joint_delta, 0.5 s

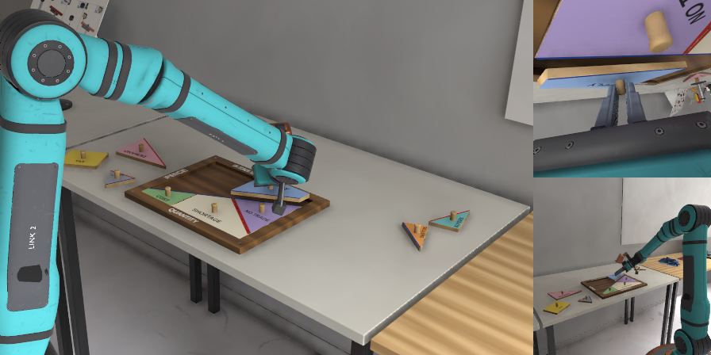R joints 0 5 120 67 56 -112, 693 166 51, 27 76 -59, -94 33 0, 12. Base. Camera -124 -1105 776, 48 76 -43, 85 -53 1

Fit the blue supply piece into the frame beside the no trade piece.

R502508506516500480488
